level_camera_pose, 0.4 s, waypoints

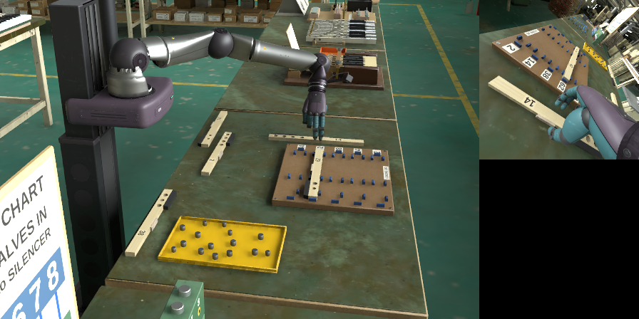R 264 768 1856, 1 100 0, -18 0 -98, 45, tips 15 17 124, 23 77 125, 6 77 125, -10 40 66, -22 39 59. Base. Camera 1621, 0 42 91, 100 0 0
R566692714501600500482500402045t500500500i500500500m500500500r500500500l500500500 B500500500

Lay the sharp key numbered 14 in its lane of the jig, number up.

R566696714501600500482500402033t500507500i500493500m500493500r500501499
